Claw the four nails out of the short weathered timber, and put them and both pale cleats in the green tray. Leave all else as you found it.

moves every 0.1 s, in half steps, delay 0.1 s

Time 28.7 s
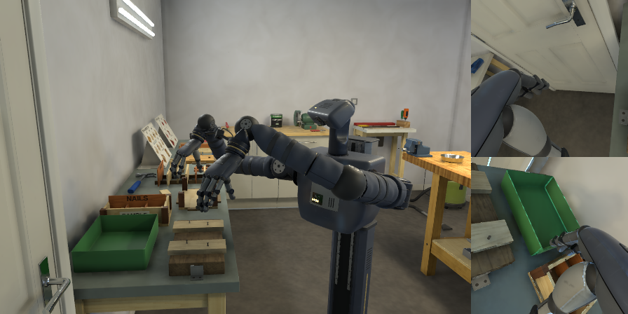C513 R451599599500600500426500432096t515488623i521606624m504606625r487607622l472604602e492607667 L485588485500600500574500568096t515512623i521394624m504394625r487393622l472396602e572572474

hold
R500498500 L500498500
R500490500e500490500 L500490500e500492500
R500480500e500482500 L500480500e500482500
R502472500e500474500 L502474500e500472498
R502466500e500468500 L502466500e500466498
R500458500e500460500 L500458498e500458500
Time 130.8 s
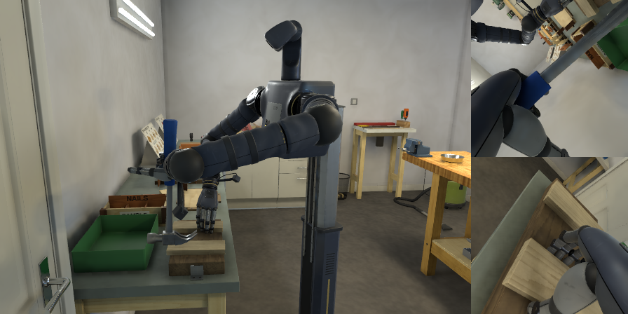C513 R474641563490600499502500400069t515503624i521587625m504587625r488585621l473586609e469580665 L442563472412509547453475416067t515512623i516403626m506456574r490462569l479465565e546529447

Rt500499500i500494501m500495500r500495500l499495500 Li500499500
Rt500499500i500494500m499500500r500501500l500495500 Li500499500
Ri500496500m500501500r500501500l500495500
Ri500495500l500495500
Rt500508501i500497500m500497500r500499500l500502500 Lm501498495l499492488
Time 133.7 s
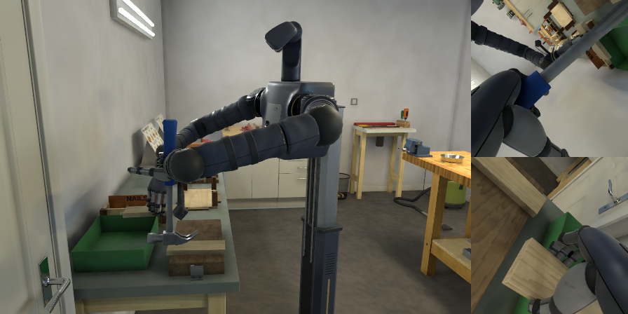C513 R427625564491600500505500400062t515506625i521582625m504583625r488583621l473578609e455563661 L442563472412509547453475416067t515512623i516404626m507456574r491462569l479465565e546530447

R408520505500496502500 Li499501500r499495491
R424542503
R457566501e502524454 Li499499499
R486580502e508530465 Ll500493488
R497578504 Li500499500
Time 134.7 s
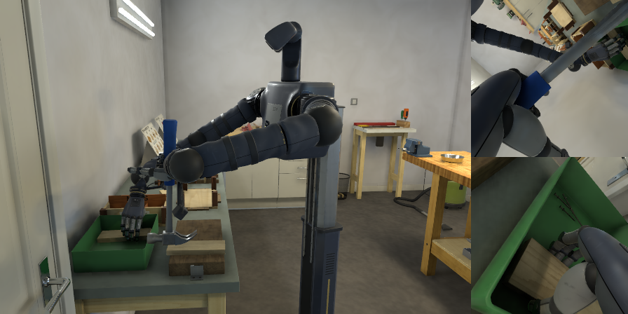C513 R404650564490600499507500400062t515506625i521582625m504583625r488583621l473578609e457574640 L442563472412509547453475416067t515512623i516404626m506456574r491462569l479466565e546530447

hold
Li500499500
Li500501501r499495491
Li500502501l499492489
Li500501500
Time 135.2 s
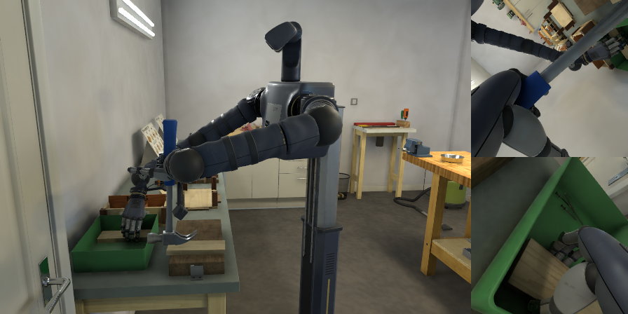C513 R404651564490599499507500400062t515506625i521582625m504583625r488583621l473578609e457574640 L442563472412509547452475416067t515512623i515403626m506456574r490462569l479466565e546530447

Rt501534495r500495500 Lm500498495
Ll500492489
Lm499498495
hold
Lr499494492
hold
Li500501500l500493490
hold
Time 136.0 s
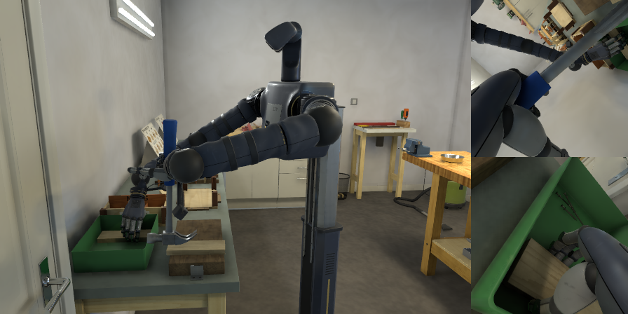C513 R404651564490599499507500400062t515506625i521582625m504583625r488583622l473578609e457574640 L442563472412509547452475416067t515512623i515404626m506456575r490462570l479465565e546530447

Li500501501m501499494
Li500502501r499495491l500494489
Li500501500
hold
Li500498500
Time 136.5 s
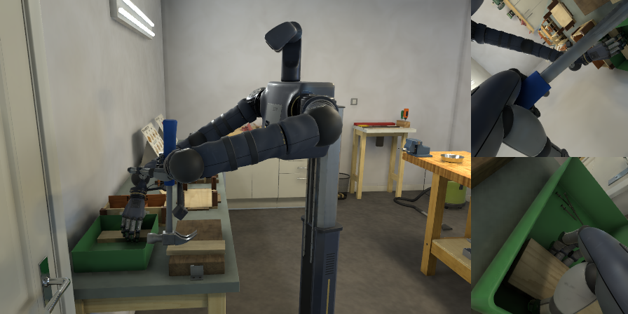C513 R404651564490599499507500400062t515506625i521582625m504583625r488583622l473578609e457574640 L442563472412509547453475416066t515512623i516406626m506457574r490462570l478465565e546530447

hold
Li500499500
Lm500498495l501494490
Li500499499
Li500498499r499495491
Li500498499
Ll500494490
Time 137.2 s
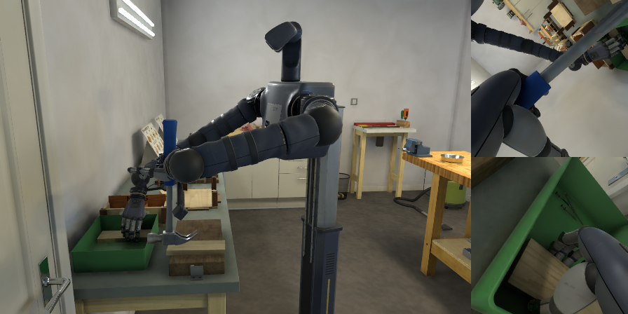C513 R404651564490599499507500400062t515506625i521582625m504583625r488583622l473578609e457574640 L442563472412509547453475416068t515512623i515403626m506456574r490462569l479465565e546530447

hold
Rt502534495 Li500501501
Li500502501
R502500500t501523498i499487499m500493499r500497500
Rt500505500i500497500m500498500r500499500 Ll501494490
Rt499499500i500501500m500501500r500501500l500501500
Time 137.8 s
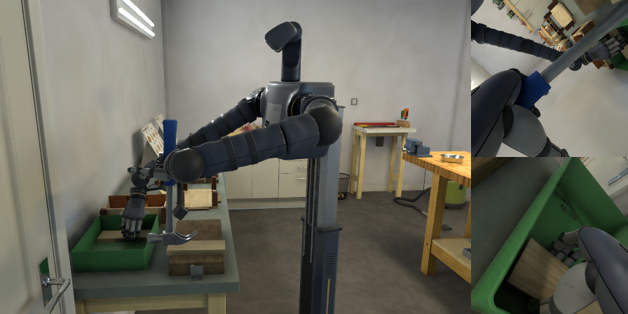C513 R404651564490599499507500400062t516505625i521583625m504583625r488583622l473578609e457574640 L442563472412509547453475416068t515512623i515403626m506456574r490462569l478465565e546530447

Rt499498500i500502500m500503500r500503500l500503500
Rt499498500i500504500m500504500r500504500l500504500 Lm499498495l500494490
Rt500496500i500507500m500507500r500507500l500507500
Rt500496500i500510500m500507500r500508500l500512499
Rt500499500i500506500l500510498 Lm500498495l501494490
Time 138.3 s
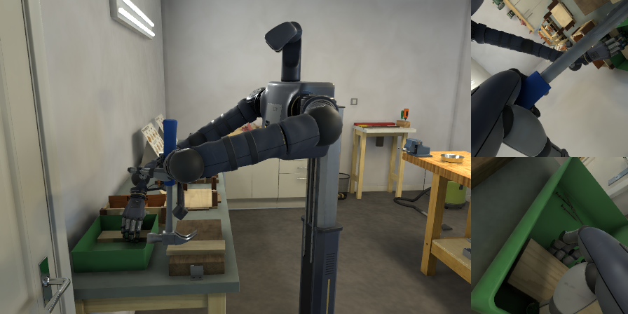C513 R404651564490599499507500400074t515500625i521589625m504589625r488589622l473585609e457574640 L442563472412509547453475416068t515512623i515403626m506456575r490462569l478465565e546530447

R500490502t500502500i500502500 Li500499500
R500466502l500502499
R502438502t500496500i500505500m500506500r500506500l499506497 Ll500494490
R504418501l499509496e482458535 Lm501498495l499492488
R515412494t500496500l499506497
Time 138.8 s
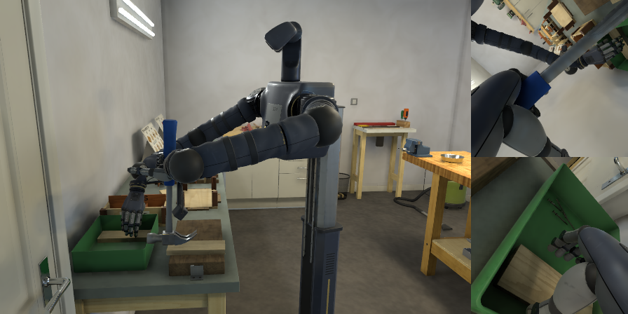C513 R404642564490599499507500400083t515498625i521597626m504596625r488597622l473592608e455571643 L442563472412509547453475416068t515512623i515402626m506456575r490462569l478465565e546530447

R540422480l499506498 Li500499499
R565444466
R583472455
R592492451
R596502447 Li500501501r500495491
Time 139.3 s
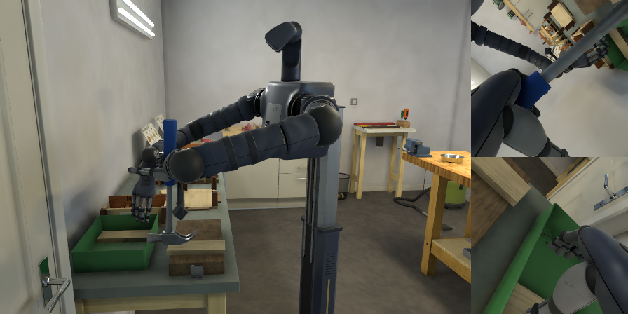C513 R420627556490599499507500400088t515495625i521598625m504598625r488599622l472599605e453564650 L442563472412509547452475416069t515512623i515401625m506456575r490462569l478465565e546530447

R594502447e499506480 Li500502501
R594502449 Lm500498495
R594502449 Ll500492489
R596504449 Lr499495491
R596502449 Lm499498495
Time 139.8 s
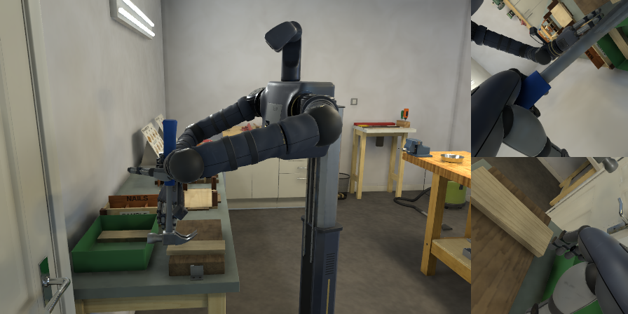C513 R445628541490599500507500400088t515495625i521598625m504598625r488599622l472599605e453567644 L442563472412509547453475416068t515512623i515402626m506456575r491462569l479465565e546530447

R594502451
R592502451
R587502454 Lr499495491
R580502459 Lm500498494l500494489
R567500465
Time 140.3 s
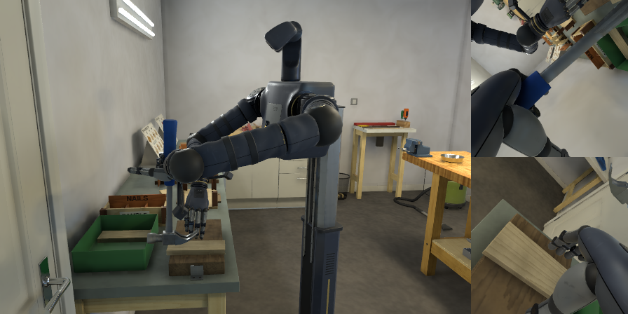C513 R470629527490599499507500400088t515495625i521598625m504598625r488599622l472599605e457575631 L442563472412509547453475416068t515512623i515402626m506456575r490462569l479465565e546530447

R551500474
R526500488 Lm501498494
R509500497
hold
Li500499500l500493490
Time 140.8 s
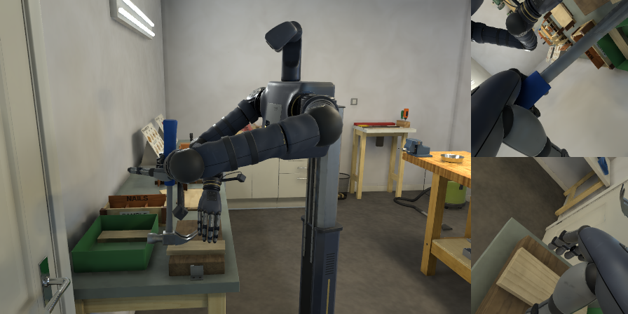C513 R479629522490599500507500400088t515495625i521598625m504598625r488599622l472599605e461579624 L442563472412509547453475416068t515512623i515402626m506456574r490462569l479466565e546530447

R500498502
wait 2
Lm500498495
hold
Li501499499
hold
Li500499499
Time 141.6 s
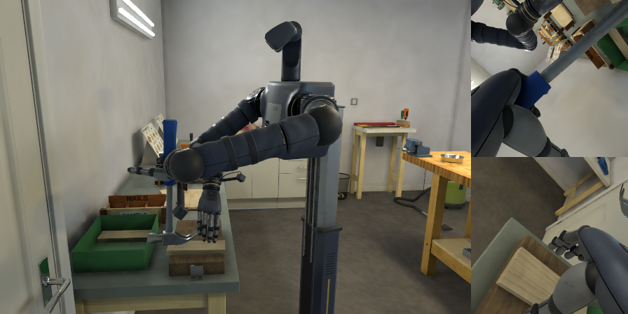C513 R479629522490599499507500400088t515495625i521598625m504598625r488599622l472599605e460579624 L442563472412509547453475416069t515512623i516401625m506456574r490462569l478465565e546530447

hold
Li500502501
Li500503501m499498495
Li500504501
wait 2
Li500502501
hold
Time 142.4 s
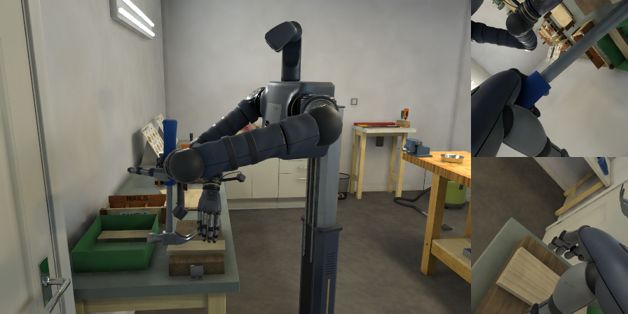C513 R479629522490599499507500400088t515495625i521598625m504598625r488599622l472599605e460579624 L442563472412509547453475416067t515512623i516404626m506456575r490462569l478465565e546530447

R502504500 Li499501500m501498494
R500524498500502500500
R501542496500504500500e511514496 Li500499500
R501544496498504500500
R501538496498504500500 Li500499500
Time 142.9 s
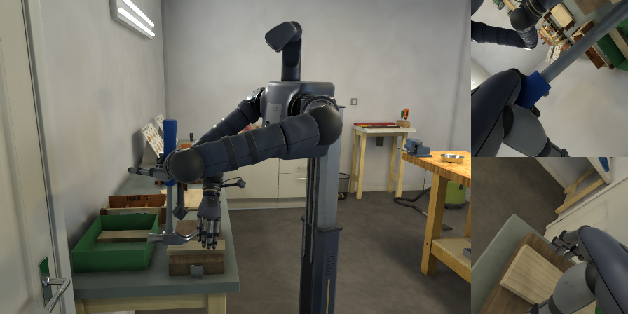C513 R479635521490600500505500400088t515495625i521598625m504598625r488599622l472599605e462581623 L442563472412509547453475416067t515512623i515404626m506456574r490462569l478465565e546530447

R500530498500504502500
R502522498 Li500499499r499494491
R502512500500502500500 Li500499499
Li500498499
Li500499500m500498495
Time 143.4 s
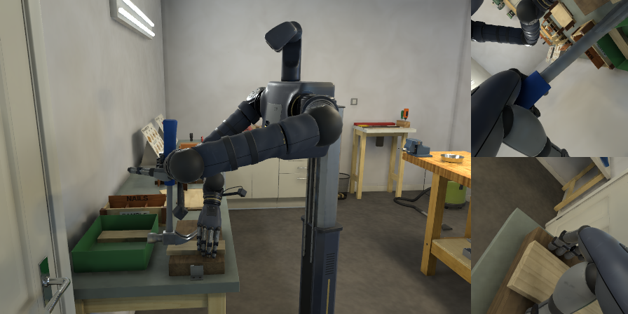C513 R479641520490599500502500400088t515495625i521598625m504598625r488599622l472599605e465584622 L442563472412509547453475416068t515512623i515403625m506456574r490462569l478465565e546530447

R500500502t500505500i500495500m500495500r500495500l500499500
Li501502501
Ri500495500m500495500r500495500l500501500
Rt500504500i500495500m500495500r500495500l500495503
Rt500505500i500494500m500495500r500495500l500486504 Li500501500
Ri500494500m500495500r500495500l500498501
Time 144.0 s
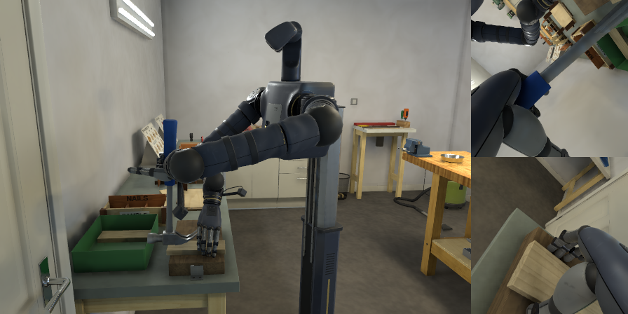C513 R479641520490599499502500400078t515500624i521594625m504592625r488592622l472598606e465584623 L442563472412509547453475416067t515512623i516403626m506456575r490462569l478465565e546530447

Rt500505500i500494500m500495500r500495500l500498501
Rt500505500i500494500m500495500r500495500l500493501
Ri500493500m500495500r500495500l500492501 Li499501500m499498495
Rt500499500i500493500m500499500r500495500l500495500
Rt500499500r499500500l500496500
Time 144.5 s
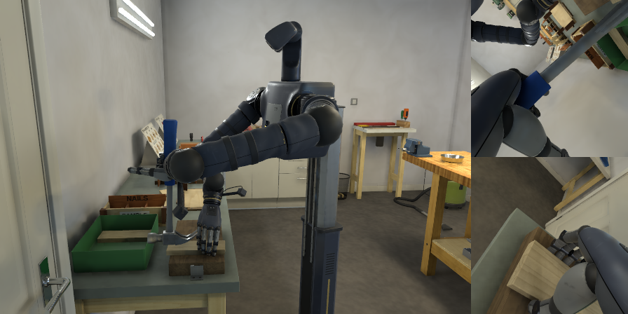C513 R479641520490600499502500400066t515504624i520587625m504585625r488585622l472584610e465584623 L442563472412509547453475416067t515512623i516404626m506456575r490462569l478465565e546530447

Ri501494501m500501500r500501500l500495500 Li500501501
Rl500495500
Rl500496500 Li500501500
Rt500508501i500497500m500498500r500499500l500502500 Li501500500m501498494
Rt501521499i500491499m500494499r500498500 Li501498499
Rt502532496i499484498m500491498r500496500
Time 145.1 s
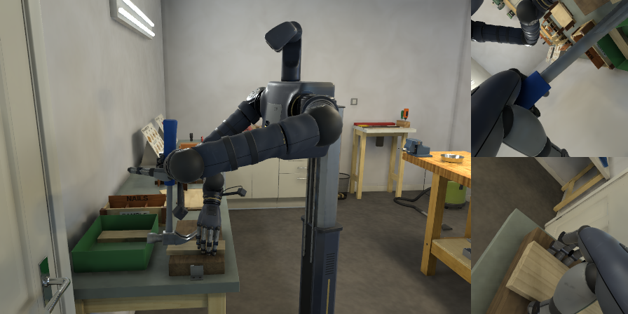C513 R479641520490599499502499400066t515503624i521584626m504585625r488585622l473578609e465584623 L442563472412509547453475416067t515512623i515405626m506456575r490462569l478465565e546530447

Rt502534495i499481497m500490498r500495500 Li500498499
Rt502534494i500479497m500488498l500499500 Lr498495491
Li500501501
Rr500495499 Lr499495491
Rt501533494l500499500
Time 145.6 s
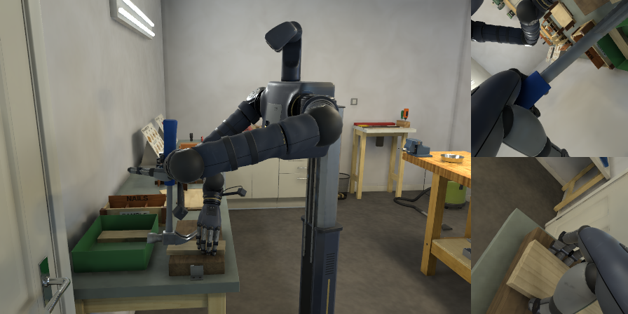C513 R479641520490599499502500400062t516507625i521584625m504584625r487584622l473580609e465584623 L442563472412509547453475416068t515512623i516402626m506456574r490462569l478465565e546530447

Li499501500
Li499500499
Li499499499l500494489
R502492502 Li500498499
R502470502 Li500499500
R495444503 Li501501501
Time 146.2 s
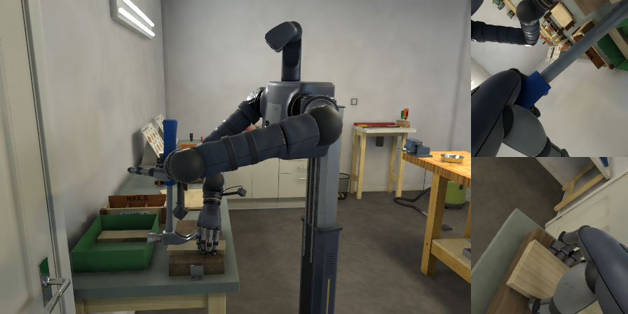C513 R479641520490600500502500400062t516507624i521584625m504584625r487584621l473580609e465584623 L442563472412509547453475416068t515512623i515403625m506456574r490462569l478466565e546530447

R485430506t500534495r501495500
R463436512
R432458521500498500500 Ll501494490
R408480527e468458533 Li500500499
R400492528500498500500 Li500499499
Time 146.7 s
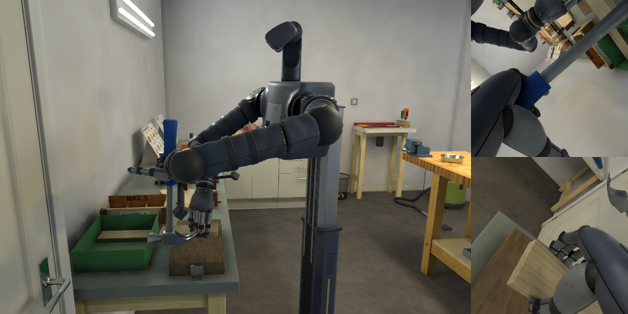C513 R470626523490600500503500400062t516506624i521583625m504584625r488584622l473580609e458576626 L442563472412509547453475415067t515512623i516403626m506456574r490462569l478466565e546530447

R400496530 Lm499498495
R402496530500498502500 Li500500501r500495491
R402496530500498502500 Li500502501
R400496530 Li500502500
R400498530500498500500 Li500501500l499492488
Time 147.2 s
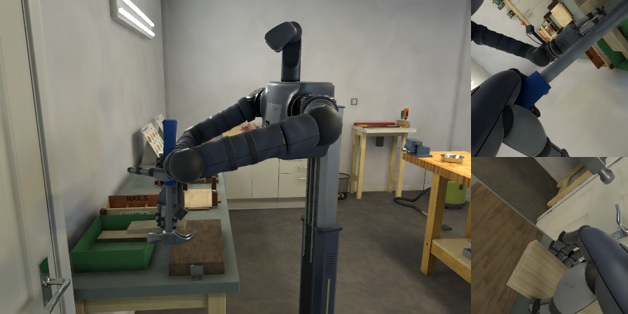C513 R442625531490599500505500400062t516506624i521583625m504583625r488583622l473580609e453568634 L442563472412509547453475416068t515512623i516403626m506456575r491462569l479465565e546530447

R400498530 Li500498499m500498495
R404504528500498502500 Li499499500
R410520525 Lm501498495
R430542521t499535495m501490499
R461570512 Li500501500
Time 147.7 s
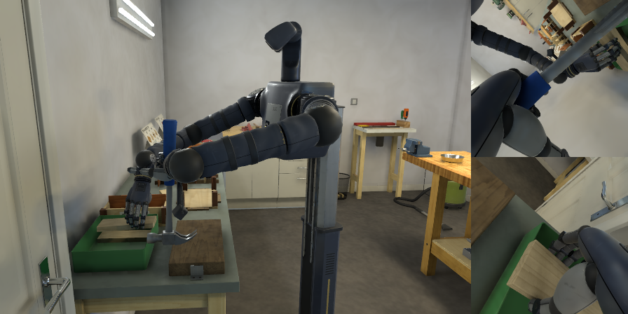C513 R415627538490600499506500400062t516506624i521583625m504583625r488583622l473580609e452566632 L442563472412509547453475416068t515512623i515402626m506456575r491462569l478466565e546530447

R487582504 Lr499495491
R500576502 Ll500492489
R502562502e515520472
R502550502 Li501500500
R502532502 Lm500499494
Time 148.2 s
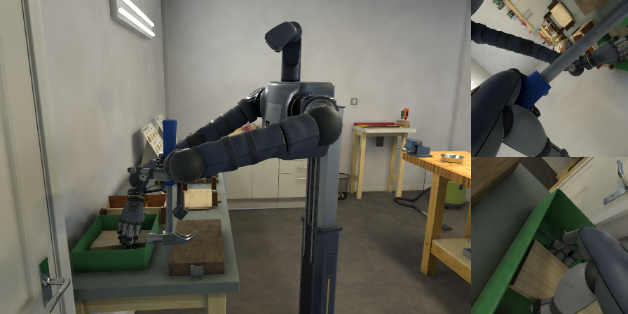C513 R409646540490600499506500400062t514506625i521583625m505584626r488584622l473580609e457573622 L442563472412509547453475416068t515512623i515403626m506456575r491462569l479465565e546530447

R502514500 Lr499494491
hold
Rt502535494i499481498m500490498 Li500501500m500498495
hold
Li500502501r498495491
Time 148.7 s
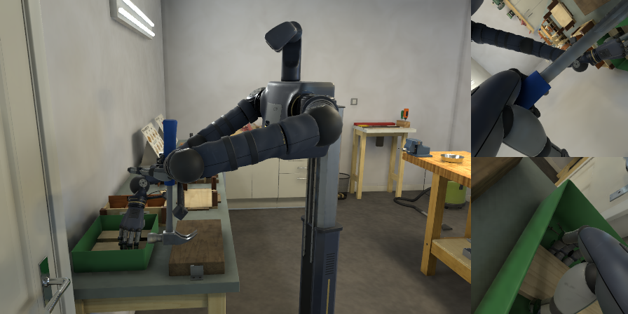C513 R409651540489599499506500400062t514506625i521583625m505583626r488584622l473580609e458575620 L442563472412509547453475416067t515512623i516403626m506457574r491462569l479465565e546530447

hold
hold
Ll500493490
Li500500499
Li500499499r499494491
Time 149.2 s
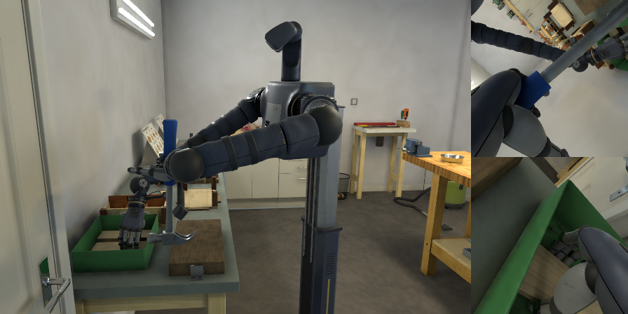C513 R409651540489599499506500400062t515506624i521583625m505584626r488584622l473580609e458575620 L442563472412509547453475416067t515512623i516405627m506457574r490462569l478465565e546530447

Li500498499r500494491
Li499498500
hold
Li500502501
Li500502500l500494489
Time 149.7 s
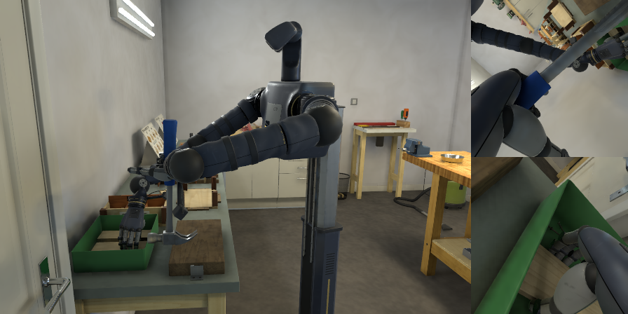C513 R409651540489599499506500400062t515506624i521583625m505584626r488584622l473580609e458575620 L442563472412509547453475416068t515512623i515403626m506456574r491462569l479465566e546530447

Li500501500
hold
Ll501494490
Lm499498495l500494490
Lr499495491
